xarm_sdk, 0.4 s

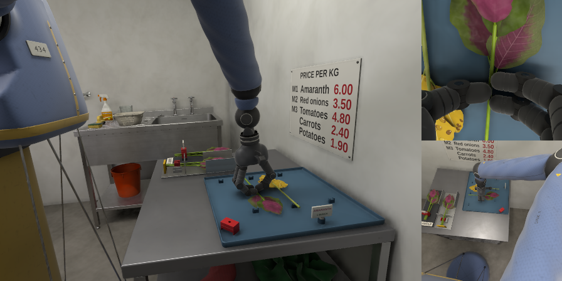R 779 -61 6, 10 6 -99, -98 -15 -10, 0, tips 0 -12 158, 15 8 158, -15 8 160. Base. Camera 614 -782 368, 3 97 -23, 100 -4 -6
arm.set_servo_cartesian([779.1, -60.7, 6.1, -174.0, 2.5, -80.9])
arm.set_gripper_position(0)
arm.move_thumb(0.0, -12.0, 157.8)
arm.move_index(15.2, 8.1, 158.5)
arm.move_middle(-15.2, 8.2, 159.7)
base.move(0.0, 0.0, 0.0)

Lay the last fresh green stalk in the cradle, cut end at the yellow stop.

arm.set_servo_cartesian([778.7, -60.7, 24.9, -174.0, 2.5, -80.9])
arm.move_thumb(0.0, -9.0, 157.1)
arm.move_index(15.2, 7.9, 158.6)
arm.move_middle(-15.2, 5.2, 158.9)
base.move(0.0, -0.1, 0.0)
